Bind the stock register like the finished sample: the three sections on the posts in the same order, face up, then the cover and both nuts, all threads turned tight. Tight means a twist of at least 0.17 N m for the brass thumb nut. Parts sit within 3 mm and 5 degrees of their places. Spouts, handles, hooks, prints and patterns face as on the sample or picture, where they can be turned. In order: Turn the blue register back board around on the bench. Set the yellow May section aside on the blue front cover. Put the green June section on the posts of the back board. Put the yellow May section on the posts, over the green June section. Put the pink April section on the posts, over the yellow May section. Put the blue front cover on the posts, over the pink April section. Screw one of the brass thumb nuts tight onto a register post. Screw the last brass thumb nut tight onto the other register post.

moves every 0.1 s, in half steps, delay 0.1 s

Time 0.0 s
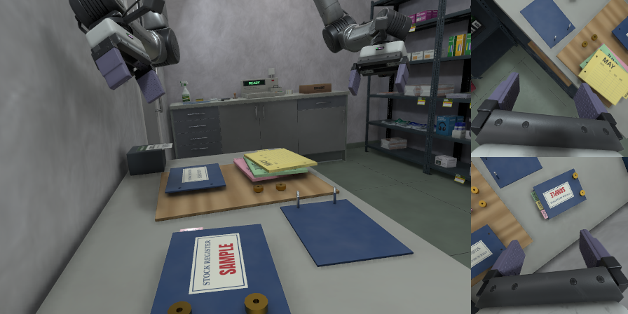C514 R456506378540584463475471408094e445477476 L580515425461580454427504568094e596470528

hold
B503500501
B512500502
B524500505
B537500507
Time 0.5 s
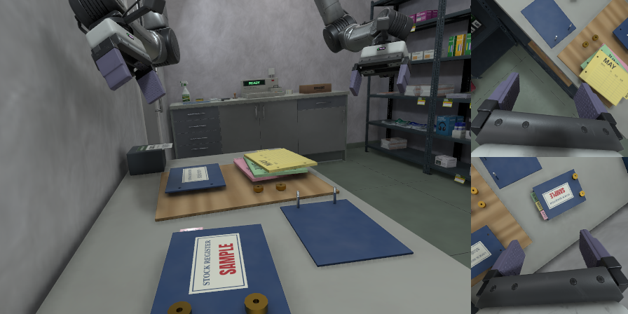C514 R457506376540584463475471408094e445477474 L580515423462580454427504568094e596470527

B548499509
B557499511
B563499513
B566498514
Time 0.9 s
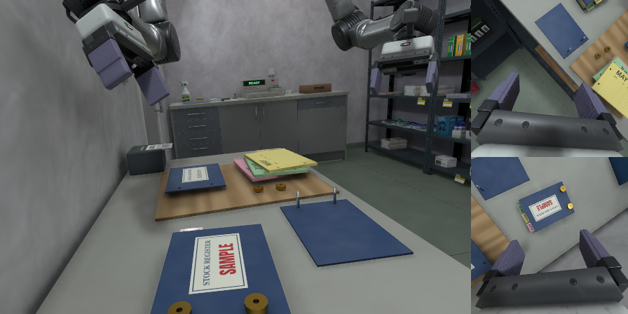C514 R464506354541584464478471407094e449477455 L586515405463580453425504566094e599470511

B568497514
B567496513
B565496512
B559496512
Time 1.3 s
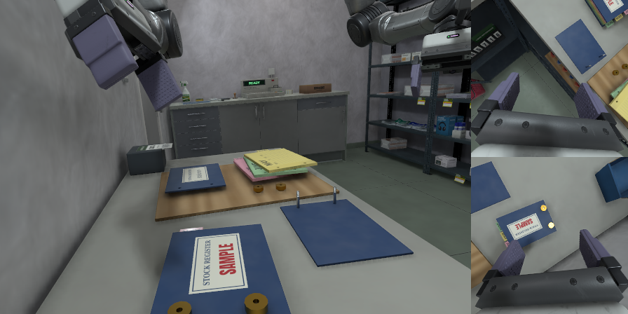C514 R475506325542584466481471406094e455477426 L595515381465580451423504563094e602470488

B551496510
B541496508
B530497506
B518498504
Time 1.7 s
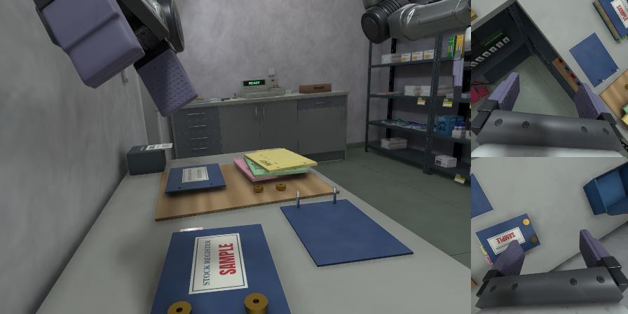C514 R481506306543584467484471406094e460477403 L600515365466580450421504561094e606470469

hold
hold
hold
hold
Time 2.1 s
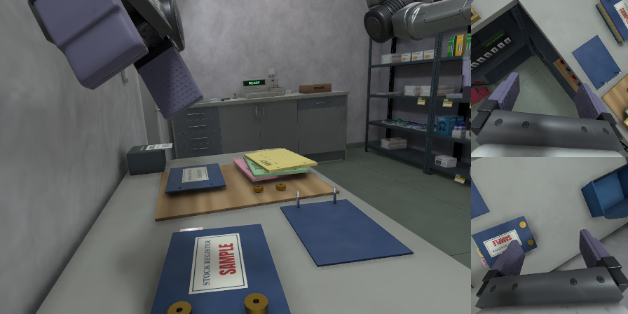C514 R483506302543584467484471406094e461477398 L601515361466580450421504561094e606470465

hold
hold
hold
R500506500e500506500 L500506500e500506500
R500522500e500522500 L500522500e500522500
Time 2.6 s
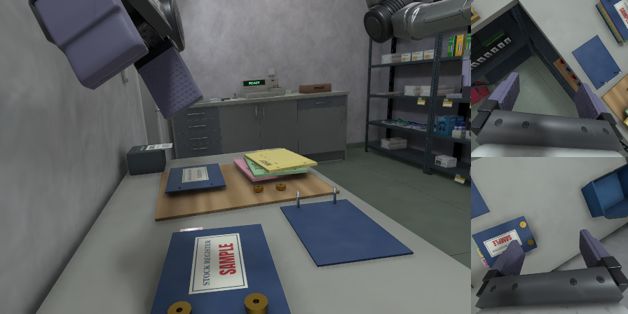C514 R483506302543584467484471406094e461477398 L601515361466580450421504561094e606470465

R500536500e500538500 L500536500e500538500
R500542500e500544500 L500542500e500544500
R500532500e500536500 L500534500e500536500
R500518500e500520500 L500518500e500520500
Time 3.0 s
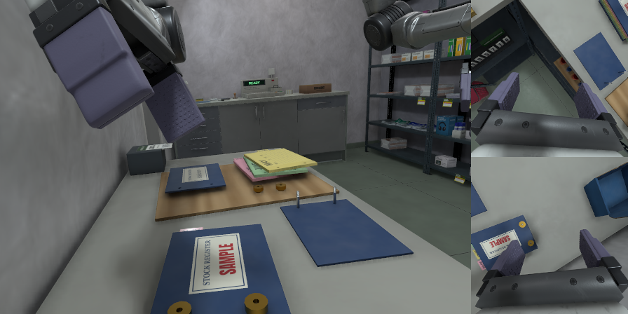C514 R483512302543584467484471406094e461483398 L601522361466580450421504561094e606476465

hold
hold
hold
hold
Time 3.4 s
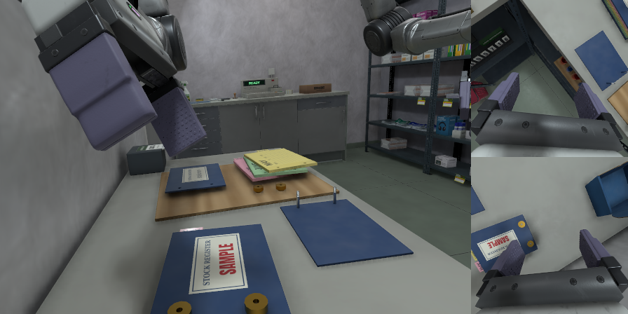C514 R483514301543584467484471406094e461486398 L601524361466580450421504561094e606479465

hold
L500502502500502498500
L500506504499504494500
L499512508499508490500
L497516514497512486500e493502509
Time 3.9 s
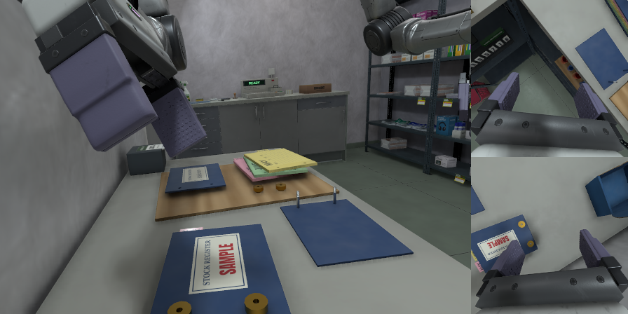C514 R483514301543584467484471406094e461486398 L601525362468581450422507562094e606479465

L498520518496518482500e489504513
L496524522496522478500e487502515
L496528526496526474500e488502517
L495532528497530470500e488502519
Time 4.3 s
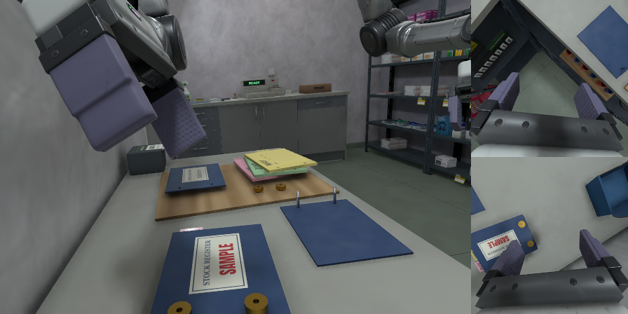C514 R483514302543584467484471406094e461486398 L600529366473583452433519572094e605479468

L495536534495536465500e486502523
L494536538495540463500e483500527
L492536541498546460500e481500528
L492538543498550458500e481500530
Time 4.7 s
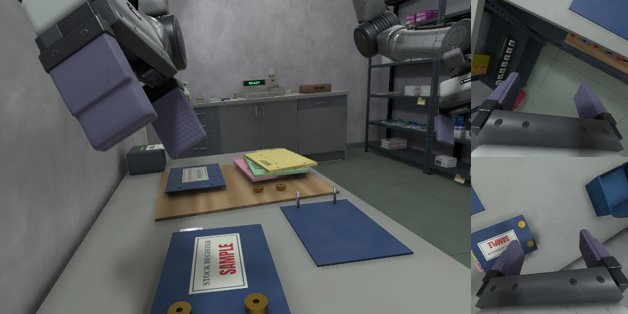C514 R483514301543584467484471406094e461486398 L600536373482588455461535585094e602479473

L490538547498554456500e479500534
L489536551498558452500e479498536
L487534553501564450500e476496538
L487532555503568450500e474496538
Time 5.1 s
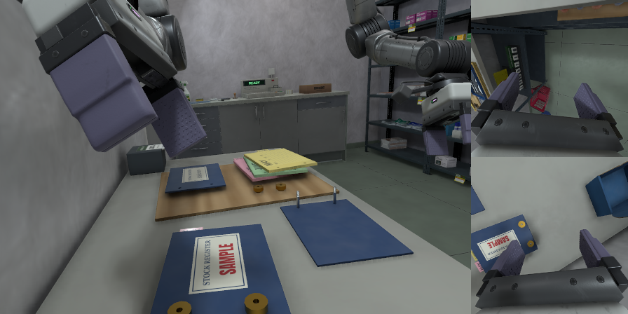C514 R483514302543584467484471406094e461486398 L598544383494591458510542590094e598479479

L485530555505572450500e474494540
L483528559507576448500e474492540
L481524558509578447500e474490542
L479522558509580447500e472490544
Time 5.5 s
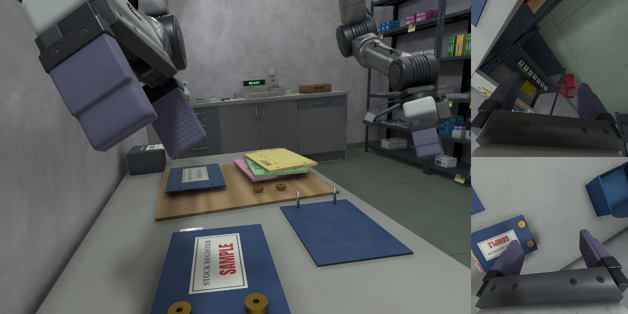C514 R483514301543584467484471406094e461486398 L595550394507592461567525570094e593478488

L475516558511582447500e472488544
L473512558513586447500e472484544
L471510558515586447500e472482544
L471508556517586447500e472482542
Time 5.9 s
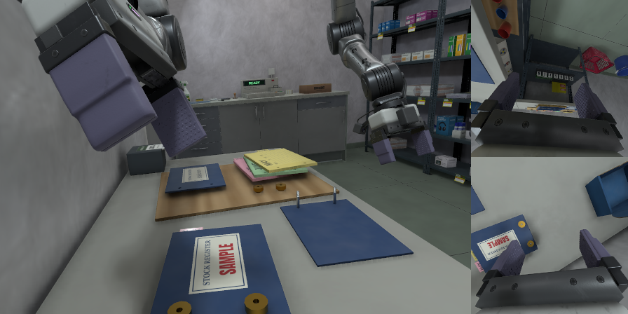C514 R483514301543584467484471406094e461486398 L590553406518590460598489519094e588475497

L467502553517586447500e470480541
L463498551519586450500e472478542
L461496551519584450500e472478542
L461494549519584450500e474476540
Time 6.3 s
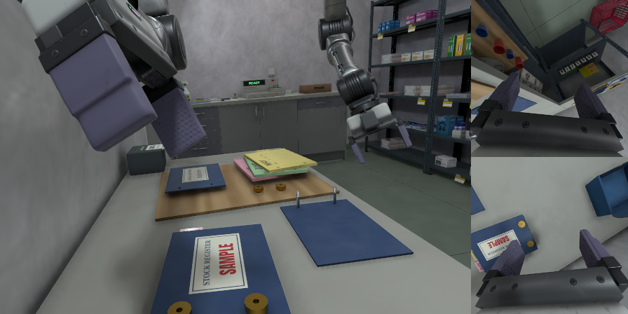C514 R483514301543584467484471406094e461486398 L583553418525586457579456458094e582471505

L460490546519582452500e474474538
L460488542518578454500e475474536
L458488540516576455500e475476534
L460486538516572455500e477474532
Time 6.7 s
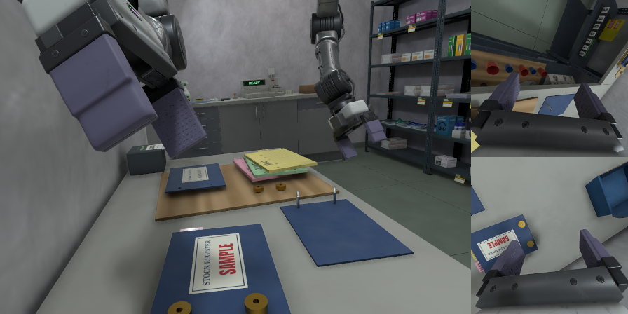C514 R483514301543584467484471406094e461486398 L575551427528583451525445420094e577466513

L461484535516568457500e479474528
L461484533516564459500e479476526
L461486531513562463500e481476526
L465486529511556465500e482476524
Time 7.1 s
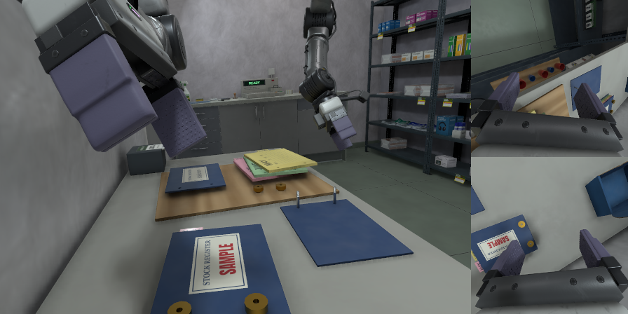C514 R483514301543584467484471406094e461486398 L568548434528580447474453416094e573461520

L468484525511552467500e484478521
L468486523511546471500e486480519
L472486520508542475500e488482517
L474488518506536476500e489484513
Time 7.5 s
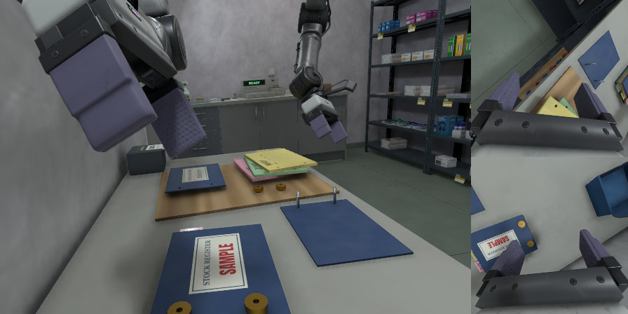C514 R483514301543584467484471406094e461486398 L560545440525578442432472432094e570456524

L479490514506530480500e491486511
L483492510505526484500e491488509
L487492507503520488500
L489494507501514492500
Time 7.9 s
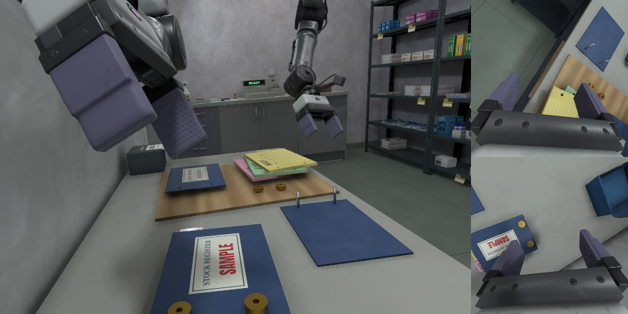C514 R483514301543584467484471406094e461486398 L556543443523576440416485448094e568453527

L493498505501508494500
hold
hold
hold
R502500500500498500500
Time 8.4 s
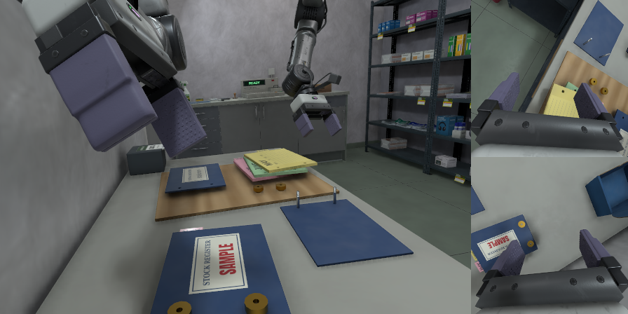C514 R483514301543584467484471406094e461486398 L555542444523576439413488453094e568452527

R510498499498494502500
R520494500494486503500
R532490499489476507500
R542486500485468509500
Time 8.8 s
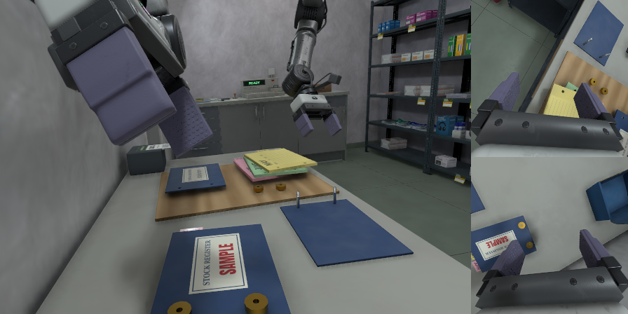C514 R486514301544584468492468406094e461486397 L555542444523576439413488452094e568452527

R554484501483462510500
R566482506479454512500e507496489
R575480509477444514500e509496487
R583478516472438516500e507494485
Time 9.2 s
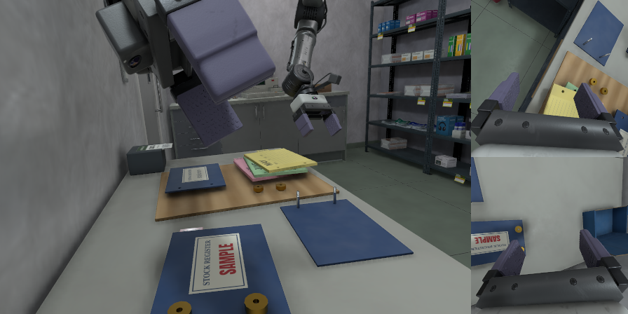C514 R498510302546584470522456413094e461485395 L555542444523576439413488452094e568452527

R589478520470432517500e504494482
R594480529466424519500e502494482
R597484537464420519500e502494480
R598486547462414521500e502492482 L500498500
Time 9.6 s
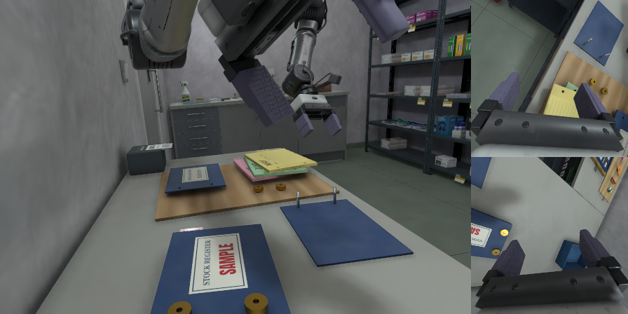C514 R517506306548584476566447447094e462484392 L555542443523576439413488452094e568452527

R597490557460410520500e504492480
R594496565460406522500e502492480
R587504576460402522500e502492480
R581508584458398522500e502492480
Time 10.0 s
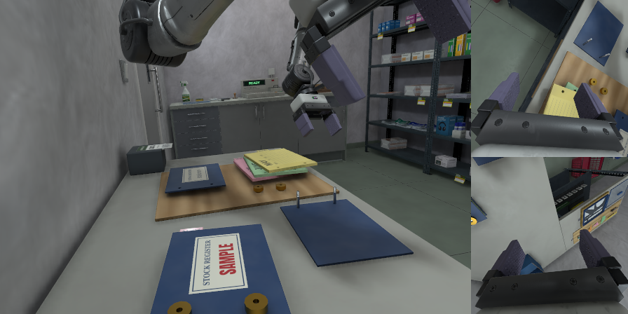C514 R537505318548586483588454514094e463482388 L555542444523576439413488452094e568452527

R572516591460396520500e500492482
R561524596460394520500e500492480
R549532599462394521500e498492482
R537538600464396521500e498492482
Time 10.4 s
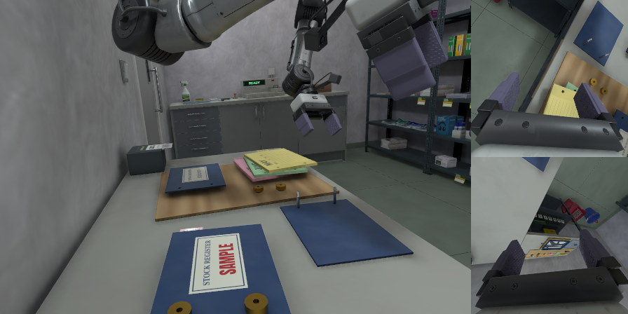C514 R551509337543590492555481581094e463481384 L555542444523576439413488452094e568452528

R525542601466396521500e498492482
R511546597468396519500e497492484
R499550596472398520500
R488554591476402518500
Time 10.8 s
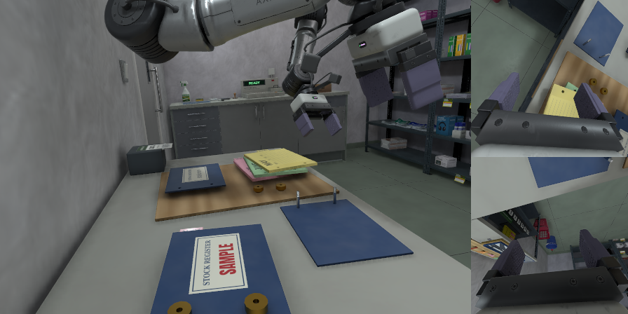C514 R556518357532595498485507599094e462479380 L555542444523576439413488452094e568452527

R480554585478406518500
R471554578482410518500
R463550569484416517500
R458550562488422517500
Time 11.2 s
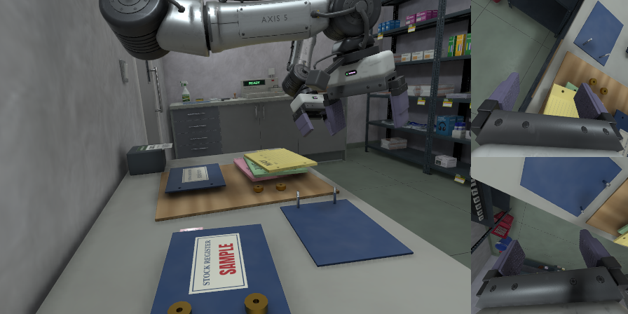C514 R552529375519598501426514566094e461477377 L555542444523576439413488452094e568452527

R457546554491428515500
R458542546493436513500
R458536538495444514500
R461532533495452512500
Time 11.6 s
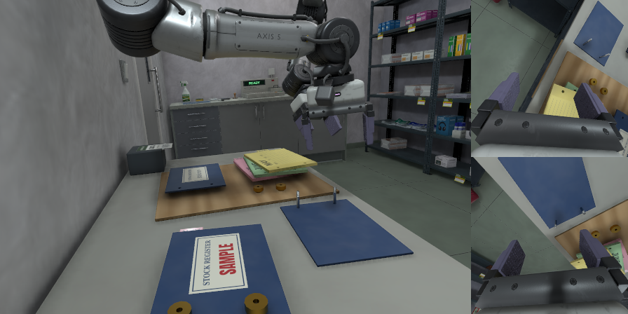C514 R543538386508600501403508522094e460476374 L555542444523576439413488452094e568452527

R468526525497460510500
R472520520499468508500
R479514514499476506500
R485510509500486504500
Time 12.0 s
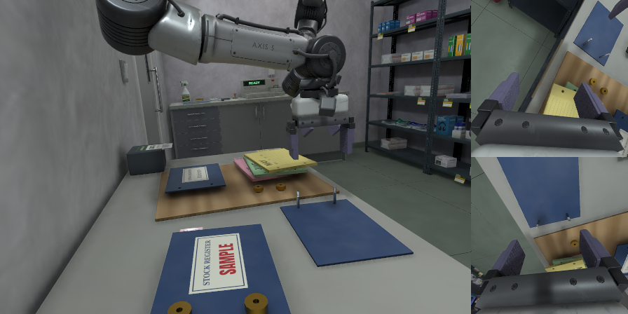C514 R537543391501600500400501495094e459475373 L555542444523576439413488452094e568452527

R494504503500494502500
hold
hold
hold
R500508500
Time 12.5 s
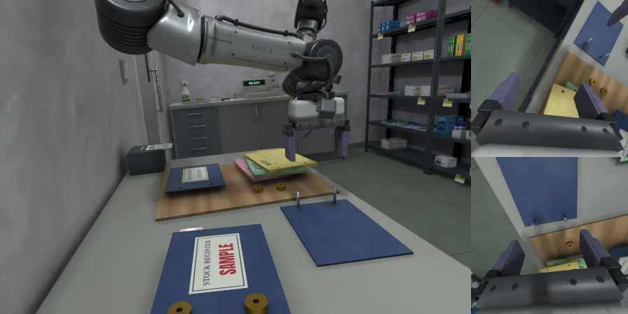C514 R535544392500600500401500490094e459475373 L555542444523576439413488452094e568452527

R500520500
R500540502
R502558502498500500500
R500568502
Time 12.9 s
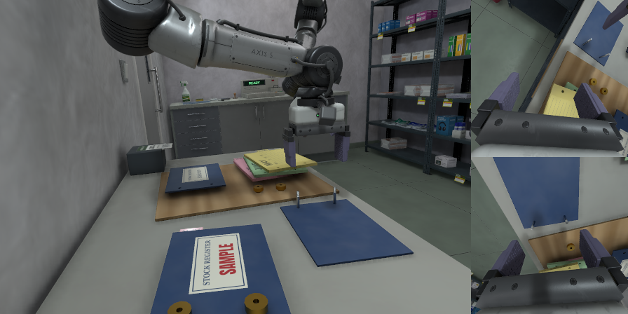C514 R535548391500600500400500490094e460476374 L555542444523576439413488452094e568452527

R500568502
R500560500
R500550500
R500538500
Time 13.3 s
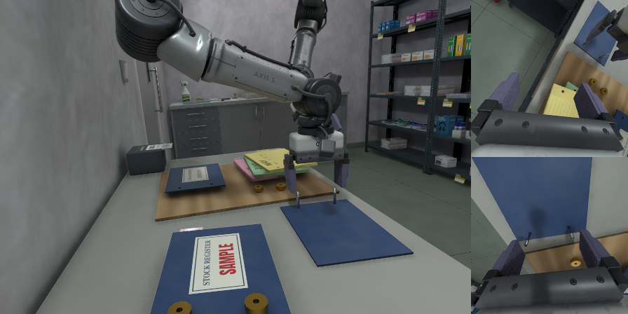C514 R535562392500600500400500490094e464478380 L555542444523576439413488452094e568452527

R500526498
R500514500
hold
hold
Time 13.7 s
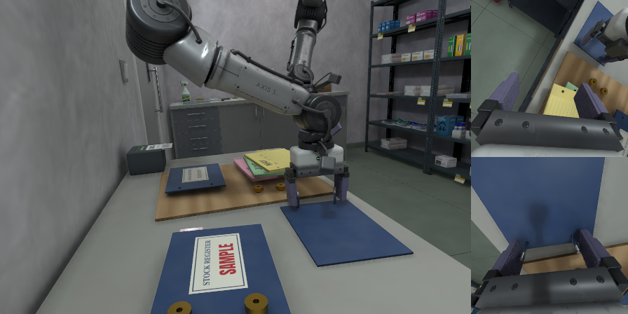C514 R535568392500600499400500490094e466479382 L555542444523576439413488452094e568452527

R500500500500500500490
hold
hold
hold
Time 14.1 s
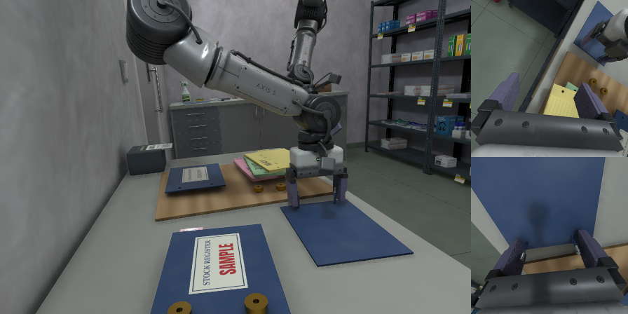C514 R535568392500600499400500490086e466479382 L555542444523576439413488452094e568452527

R500500500500500500494
hold
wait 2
R500494500
R500488500
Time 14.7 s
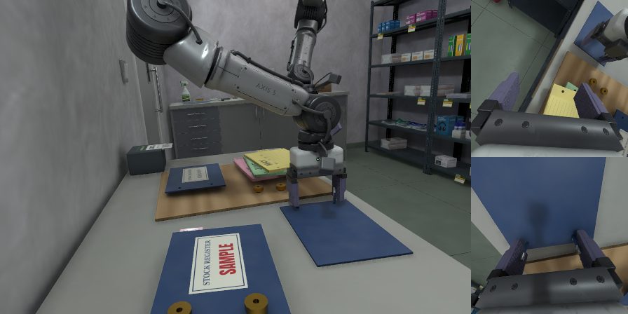C514 R535568392500600500400500490085e466479382 L555542444523576439413488452094e568452527

R500470498
R500454498
R500444498500502500500
R500446496500506500500
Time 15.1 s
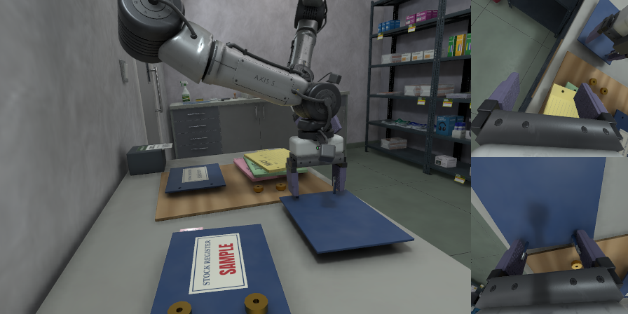C514 R535561392500600500400500490085e464479380 L555542444523576439413488452094e568452527

R503458492500514500500
R503476488500524500500
R501490484500532500500
R502496482500536500500
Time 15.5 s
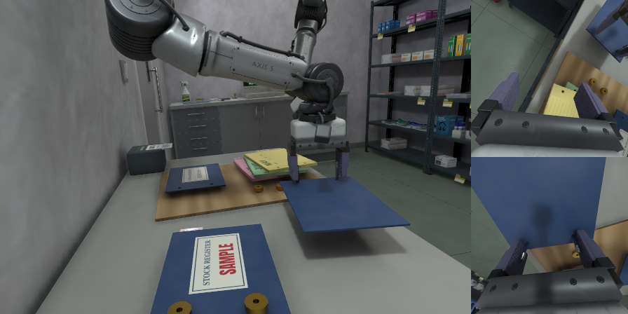C514 R536554390500600500400500503085e461478377 L555542444523576439413488452094e568452527

R502498480498538500500
R502500478498540500500
R502500478498540500500
R502500480500538500500
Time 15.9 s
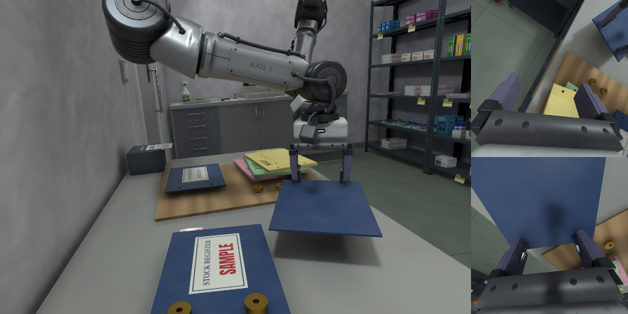C514 R536554386500600500405500531085e460479379 L555542444523576439413488452094e568452527

R504500480500538500500
R502500480498538500500
R502500480498538500500
R502500480500538500500
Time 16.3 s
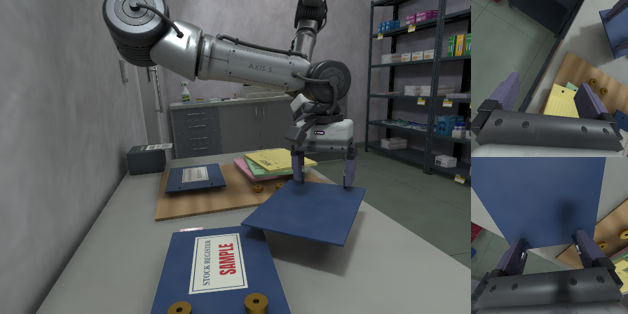C514 R536554382500600499417500555085e459480381 L555542444523576439413488452094e568452527

R504498478500540500500
R504498480498538500500
R502500480498538500500
R500500480500538500500
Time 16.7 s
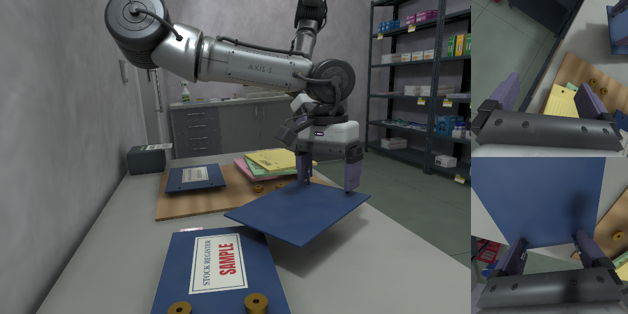C514 R537554377500600499435501576085e459481384 L555542444523576439413488452094e568452527

R502498478500540500500
R502498480500540500500
R502500480500538502500
R502500480500538502500
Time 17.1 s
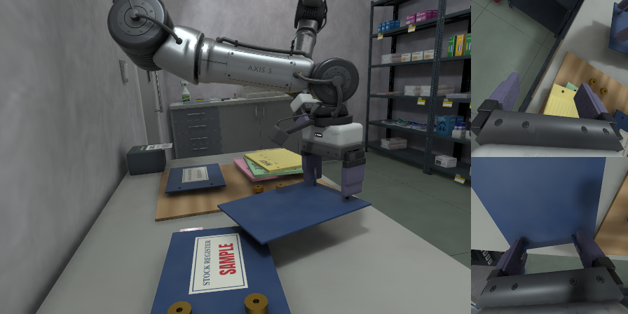C514 R537553373500600500460500592085e460482386 L555542444523576439413488452094e568452527

R502500478498538500500
R502498480498538500500
R502500480500538500500
R502500480500540500500
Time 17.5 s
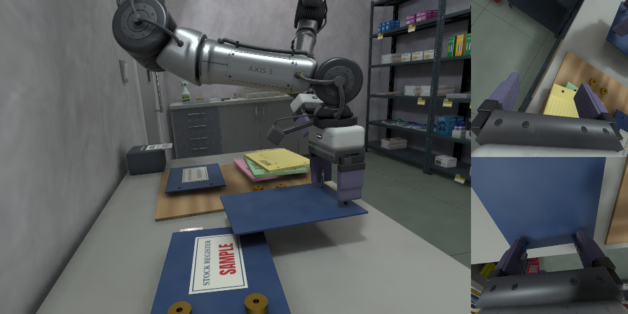C514 R537553369500600499486501599085e461482388 L555542444523576439413488452094e568452527

R502500480500540500500
R502498480500538500500
R504498478500538502500
R502500478500538502500
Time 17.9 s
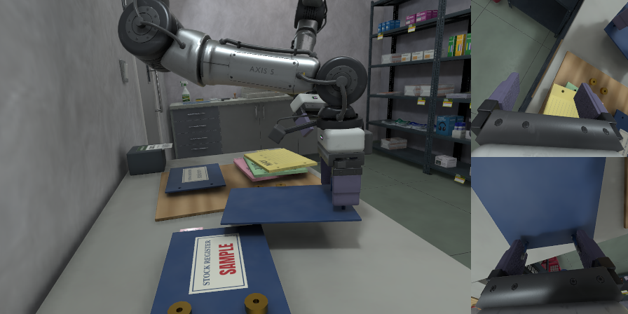C514 R538554365500600500514500599085e463483390 L555542444523576439413488452094e568452527

R502500480500538500500
R502500480500538500500
R502498480500538500500
R502498480500538500500
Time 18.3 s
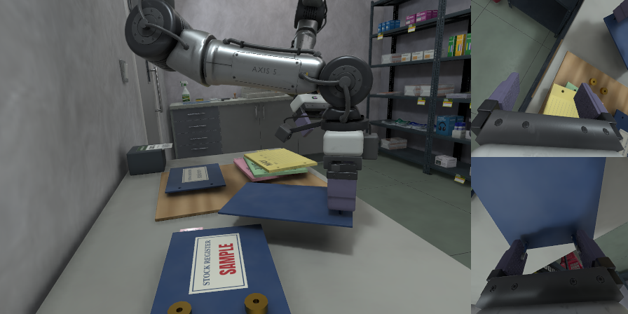C514 R538554360500600500541500591085e466483391 L555542444523576439413488452094e568452527

R502500480498540500500
R502500480500540500500
R504498480500538500500
R502498478500538502500
